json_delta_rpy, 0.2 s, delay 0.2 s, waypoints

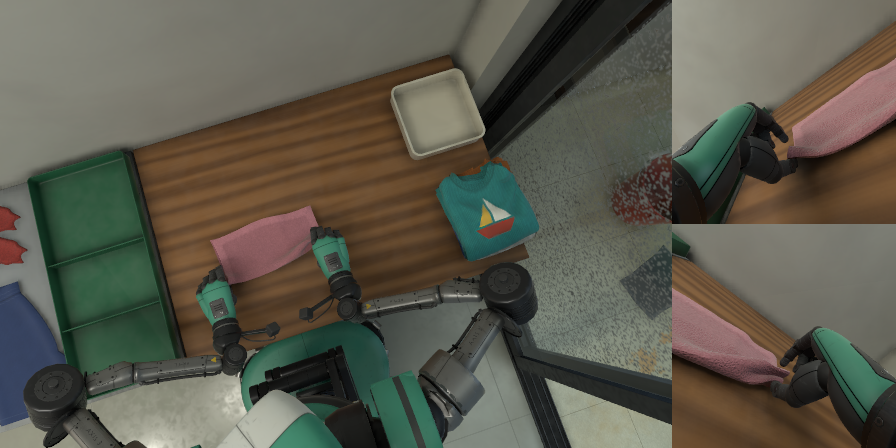R 461 -161 38, 56 2 -83, 83 3 56, 13, tips 15 27 124, 15 67 126, 6 43 74, -10 40 66, -21 39 59. L 443 89 33, 54 2 -84, -84 -3 -54, 13, tips 15 -27 124, 15 -66 125, 7 -43 74, -10 -41 66, -22 -39 60. Base. Camera 301 -155 1164, 16 -5 -99, -32 -95 0

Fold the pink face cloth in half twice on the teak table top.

{"right": {"position": {"x": -4.8, "y": -30.0, "z": 0.0}, "rotation": {"roll": 0.0, "pitch": 0.0, "yaw": 0.1}, "thumb": {"thumb_x": 0.2, "thumb_y": 0.2, "thumb_z": -0.1}, "index": {"index_x": -0.4, "index_y": -0.6, "index_z": 0.4}, "middle": {"middle_x": -0.1, "middle_y": 0.0, "middle_z": 0.2}, "ring": {"ring_x": -0.2, "ring_y": 0.3, "ring_z": -0.3}, "little": {"little_x": 0.3, "little_y": 0.0, "little_z": 0.2}}, "left": {"position": {"x": -1.5, "y": 26.9, "z": 0.0}, "grip": 0.13, "thumb": {"thumb_x": 0.3, "thumb_y": 0.7, "thumb_z": -0.2}, "index": {"index_x": 0.1, "index_y": 0.1, "index_z": 0.3}, "middle": {"middle_x": 0.0, "middle_y": 0.0, "middle_z": 0.1}, "ring": {"ring_x": 0.0, "ring_y": 0.0, "ring_z": -0.1}, "little": {"little_x": 0.2, "little_y": 0.0, "little_z": 0.1}}, "base": {"forward": 0.0, "left": -0.8, "turn_left": 0.0}}
